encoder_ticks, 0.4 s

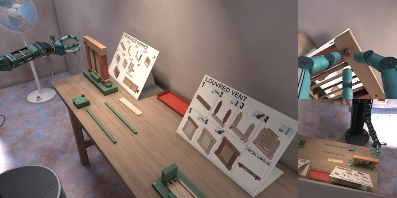R joints -2 6 88 29 -25 35, 648 -12 253, 93 -36 0, -31 -80 51, 28, tips 0 -22 152, 19 11 152, -19 11 153. Torso joints 770. Base. Camera -231 -1141 737, 69 48 -55, 56 -83 -1
2023,2111,3046,2379,1759,2445,28,0,-22,152,19,11,152,-19,11,153,770,0,0,2048

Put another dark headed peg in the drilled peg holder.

2027,2121,3036,2390,1755,2434,27,0,-22,152,19,11,152,-19,11,152,770,0,0,2048
